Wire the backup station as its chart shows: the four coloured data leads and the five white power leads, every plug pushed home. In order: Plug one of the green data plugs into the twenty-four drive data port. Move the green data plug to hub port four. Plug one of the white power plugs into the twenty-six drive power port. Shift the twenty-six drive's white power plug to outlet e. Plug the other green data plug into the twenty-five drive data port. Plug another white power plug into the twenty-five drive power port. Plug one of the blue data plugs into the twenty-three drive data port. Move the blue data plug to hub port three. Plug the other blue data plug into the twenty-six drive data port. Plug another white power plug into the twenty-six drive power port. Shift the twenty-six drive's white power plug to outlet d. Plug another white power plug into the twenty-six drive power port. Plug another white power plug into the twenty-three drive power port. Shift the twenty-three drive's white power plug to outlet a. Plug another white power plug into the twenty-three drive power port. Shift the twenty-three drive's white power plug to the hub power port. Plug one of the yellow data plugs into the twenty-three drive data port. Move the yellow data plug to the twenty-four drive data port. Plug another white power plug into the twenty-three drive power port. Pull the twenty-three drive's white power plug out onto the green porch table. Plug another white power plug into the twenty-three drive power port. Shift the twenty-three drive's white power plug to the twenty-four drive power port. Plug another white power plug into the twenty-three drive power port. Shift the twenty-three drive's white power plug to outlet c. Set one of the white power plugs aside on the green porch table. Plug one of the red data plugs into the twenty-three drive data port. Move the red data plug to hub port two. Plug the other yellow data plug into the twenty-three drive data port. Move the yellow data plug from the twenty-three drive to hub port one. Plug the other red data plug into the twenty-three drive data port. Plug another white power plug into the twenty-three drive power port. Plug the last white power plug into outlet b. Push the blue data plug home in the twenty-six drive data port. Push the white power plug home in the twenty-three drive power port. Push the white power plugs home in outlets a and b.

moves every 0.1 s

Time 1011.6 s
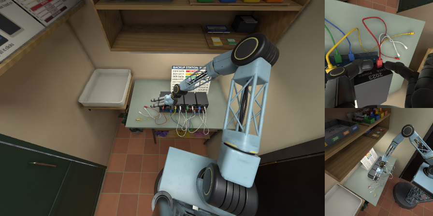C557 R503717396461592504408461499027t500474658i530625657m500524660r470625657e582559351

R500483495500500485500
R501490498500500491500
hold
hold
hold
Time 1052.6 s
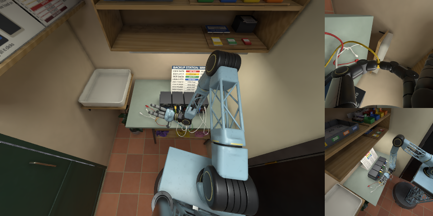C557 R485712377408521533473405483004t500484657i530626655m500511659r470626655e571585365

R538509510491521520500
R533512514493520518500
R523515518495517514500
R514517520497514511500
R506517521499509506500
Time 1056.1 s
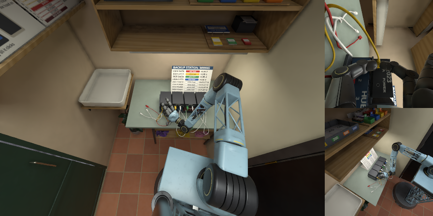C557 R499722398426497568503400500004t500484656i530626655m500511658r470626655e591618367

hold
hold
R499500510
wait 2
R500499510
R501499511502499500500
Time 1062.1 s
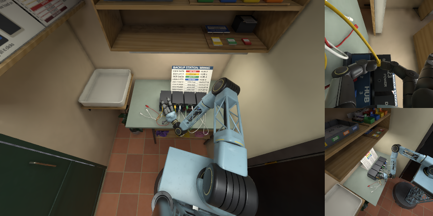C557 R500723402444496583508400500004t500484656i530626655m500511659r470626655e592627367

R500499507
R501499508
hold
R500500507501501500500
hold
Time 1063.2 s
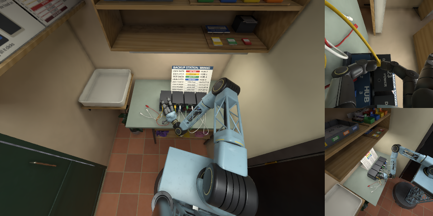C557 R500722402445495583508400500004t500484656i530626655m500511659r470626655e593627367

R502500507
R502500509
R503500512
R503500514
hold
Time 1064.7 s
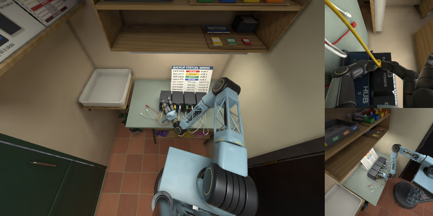C557 R501722405446496584508400500004t500484656i530626655m500511659r470626655e593626367

R499501506501504499500
R498501505501508499500
R498501505501511499500
R498501505500511499500
R498501505500507499500
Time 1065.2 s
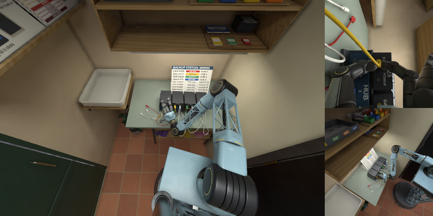C557 R500722404457496590506400499004t500485656i530626655m500511659r470626655e591630367

hold
hold
hold
R500501507
R500501509
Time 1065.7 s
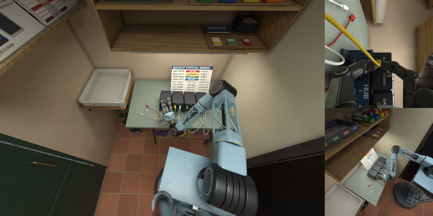C557 R500722405459496591505400498004t500484655i530626655m500511659r470626655e591631367

R500501510
R500501510
R500501510
R500501512
R501501513
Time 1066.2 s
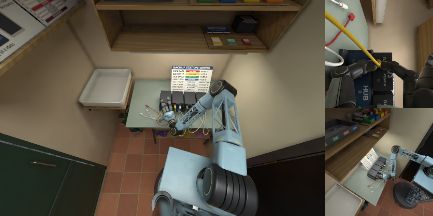C557 R500722406459496591505400499004t500485655i530626655m500512658r470626655e591631368

R501501514
R501501514
hold
R501500511
R500500509
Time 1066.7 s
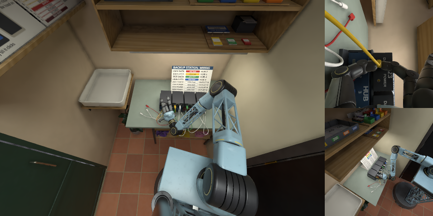C557 R500722406459497591505400499004t500485655i530626655m500512658r470626655e591631368

R500500506
R501500505
hold
hold
R501501504t500509495m500483491
R501501502t500501500m500498500
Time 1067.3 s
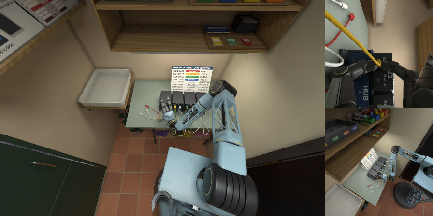C557 R500722406459496591505400498004t500485655i530626655m500512658r470626655e591631367

R501501501t500499500m500499500
Rm500501500
R501500499t500499500
R501500496t500499500
R502500489t500495500m500503500
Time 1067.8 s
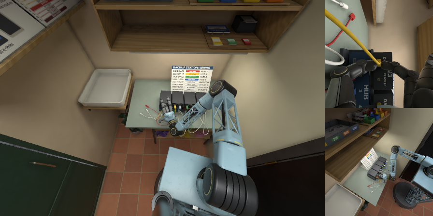C557 R501722404459496591505400498008t500483656i530626655m500514659r470626655e591631367

R502500483t500491501i500499501m500508500r500500501
R503501477t500491502m500510501r500499501
R504501473t500496502m500506501
R504501472i500499501m500502501
R503500476t500501501
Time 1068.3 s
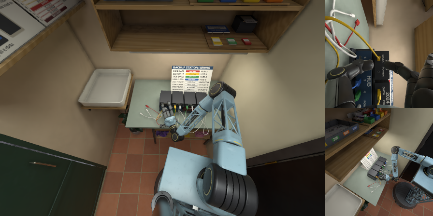C557 R502723392459497591505400499024t500475657i530625656m500523660r470625657e591634367

R502500486m500499500
hold
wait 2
Rt500498503m500502503
Rt500483514m500517513
Rt500462521m500542520
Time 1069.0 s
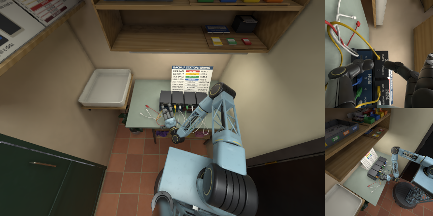C557 R503723390459496591505400498030t500473662i530625657m500526664r470625657e591636366

Rt500445517m500556516
Rt500446506m500551505
Rt500467499m500531498
Rt500481496m500514497
hold
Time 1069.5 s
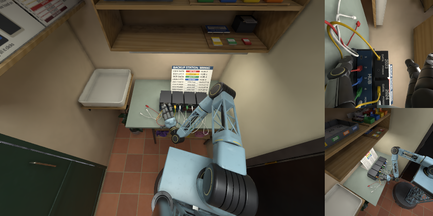C557 R503723390459496591505400498152t500412678i530625657m500589679r470625657e591636366

Rt500495498
R500500499
Rt500496496m500499499
Rt500509502m500483505
Rt500525508m500480506
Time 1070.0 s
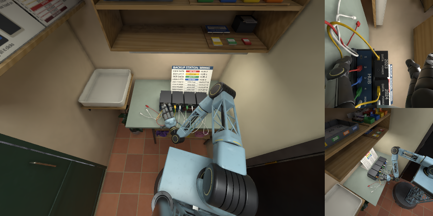C557 R503723389459497591505400499152t500412676i530625657m500587679r470625657e591635367

Rt500529508m500480505
Rt500525506m500480504
Rm500480502
Rt500510501m500480502
Rt500508500m500482501
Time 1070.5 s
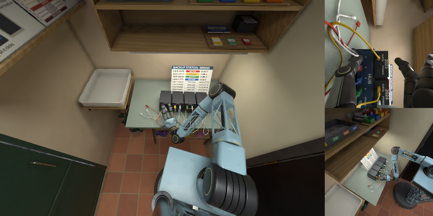C557 R503723389459496591505400498091t500441685i530625657m500555685r470625657e591636366

Rt500508499m500486499
Rt500509499m500490499
Rt500510498m500493498
Rt500511497m500494498
Rt500511497m500494498
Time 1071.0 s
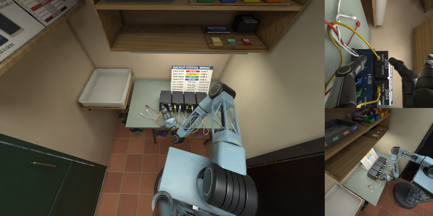C557 R503723389459496591505400498061t500454683i530625657m500538684r470625657e591636366

R500499500499500498500t500527493m500479494
R500497501497499493500t500520494m500485495
R499495502495497488500t500511495m500492496
R499493503494495483500m500502498
R498493503492495479500
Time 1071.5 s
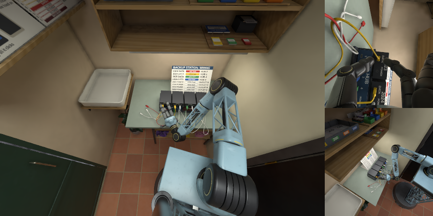C557 R502722390457505590493400503024t500475677i530625657m500522678r470625656e589624368

R499491504491495476500m500502500e492438498
R498491504491495475500e490438495
R499491504491494475500
R497491503492494475500
R497491504492494474500
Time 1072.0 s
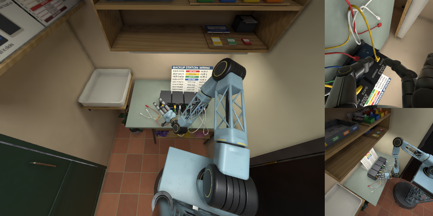C557 R501718392458538582448415513029t500473676i530625657m500525678r470625656e580592366

R497491504492495473500
R498491505493495473500
R496492504494495473500
R496493505494494472500e443450475
R496494506495495472500e441457474
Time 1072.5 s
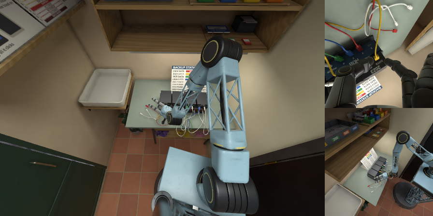C557 R501715394474563574414450513029t500473676i530625657m500525678r470625656e554563356

R496496507496495473500
R496500506496496475500
R497502505497496476500
R498504504498497479500
R498508505499498485500
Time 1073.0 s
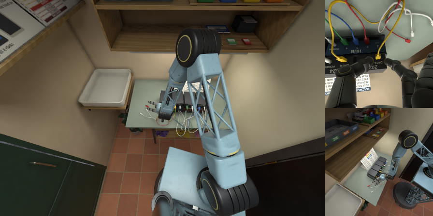C557 R500715396495572569401487507029t500473676i530625657m500525678r470625656e526552345

R499513506499499491500
R501514506
R501512505e497512507
Re500507505
R501502501
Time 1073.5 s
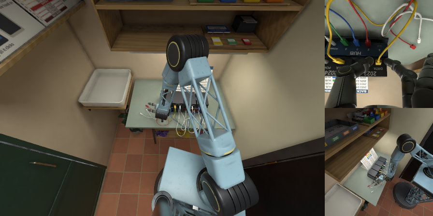C557 R500720399502573568400498505029t500473676i530625657m500525678r470625656e520557346

hold
hold
hold
R500500500500500499500
hold
Rt500504500m500496500
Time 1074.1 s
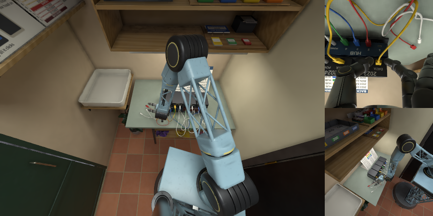C557 R499721399503573568400499505029t500473676i530625657m500525678r470625656e520557346

R500499500t500505500m500495500
Rt500505500m500495500
Rt500505500m500495500
Rt500505500m500495500
Rt500505500m500495500
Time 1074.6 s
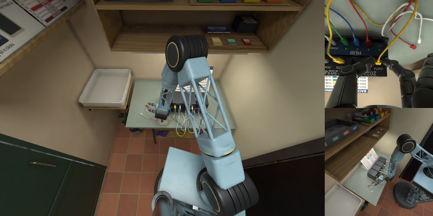C557 R499720399503573568400499505016t500479676i530625657m500518678r470625656e520557346

Rt500500499m500495500
Rt500506497i500499501m500490496r500499501
Rt500518492i500496503m500473487r500496504
Rt500529486i500492507m500459475r500493506
Rt500531484i500492507m500457473r500493506
Ri500492506m500457473r500492506
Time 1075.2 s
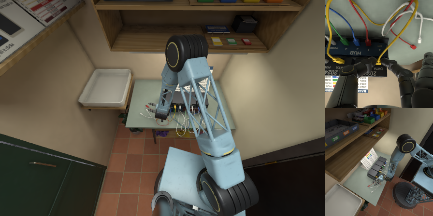C557 R499720399503573568400499505010t500482675i530619662m500515677r470619661e520557346

Ri500492506r500492506
Ri500492505r500492506
Ri500497502r500500501
Ri500513489r500514489
hold
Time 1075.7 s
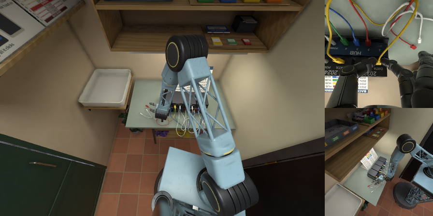C557 R499721399503573568400499505010t500482675i530610668m500515677r470613666e520557346

Ri500514488r500510491
Rr500504496
hold
hold
hold
hold
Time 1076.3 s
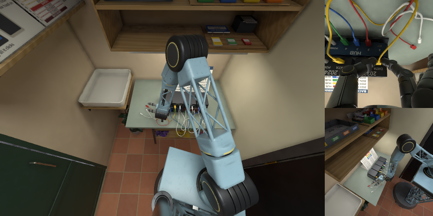C557 R499721399503573568400499505010t500482675i530626655m500515677r470626655e520557346

hold
R500500497
R499500494
R499500491
R499499488
R499499486
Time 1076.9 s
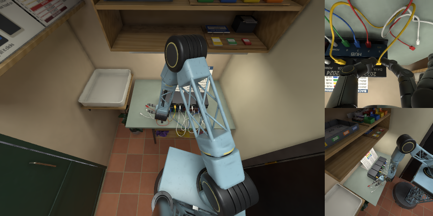C557 R499720396503573568400499505010t500482675i530626655m500515677r470626655e519557346

R500499488
R500500493
hold
hold
hold
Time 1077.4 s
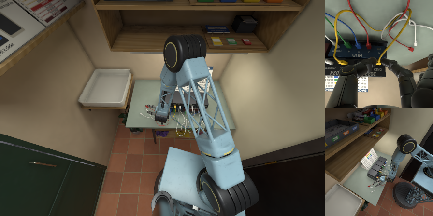C557 R499720393503573568400499505010t500482675i530626655m500515677r470626655e518557345

hold
hold
hold
R501500499
hold
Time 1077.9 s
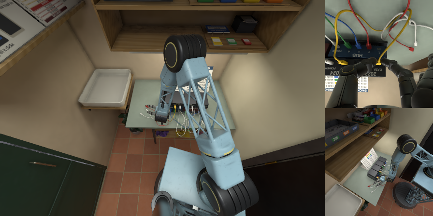C557 R499720393503573568400499505010t500482675i530626655m500515677r470626655e518557345

hold
hold
hold
R500507500500500499500e500509505
R499515500500501499500
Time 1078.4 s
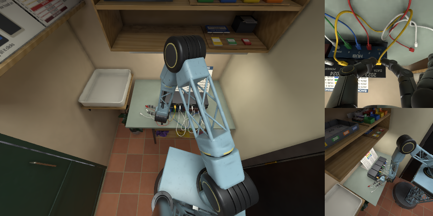C557 R499722393504573568400500505010t500482675i530626655m500515677r470626655e518557346

R499523501500501499500
R498525502
R499526501
R499524501
R500519502500499501500
